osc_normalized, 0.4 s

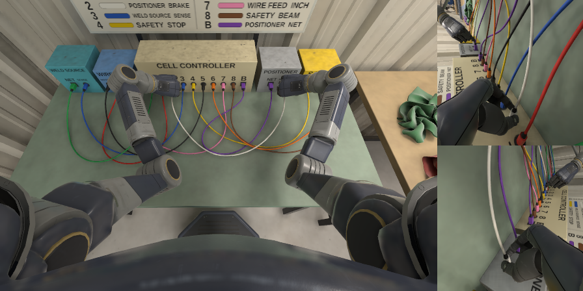R 637 -270 55, 69 -10 -71, -4 98 -17, 2, tips 16 35 124, 16 59 126, 7 45 64, -10 42 57, -22 41 52. L 636 190 55, 69 11 -72, 3 98 17, 2, tips 15 -36 125, 16 -60 127, 6 -45 64, -10 -42 57, -21 -41 52. Base. Head 0 63. Camera 98 0 620, 45 0 -89, 0 -100 0

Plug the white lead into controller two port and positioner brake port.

[0.044, 0.001, -0.001, -0.001, 0.014, 0.009, 1.00, 0.000, 0.000, 0.000, 0.006, -0.002, 0.001, 0.000, 0.000, -0.007, -0.003, 0.009, -0.005, 0.000, 0.000, 0.000, 0.048, 0.001, 0.001, -0.001, 0.000, -0.019, 1.00, 0.000, 0.000, 0.000, 0.001, 0.001, -0.006, 0.000, 0.000, -0.012, 0.000, 0.000, 0.000, 0.000, 0.000, 0.000, 0.000, 0.000, 0.000, 0.000, 0.000]
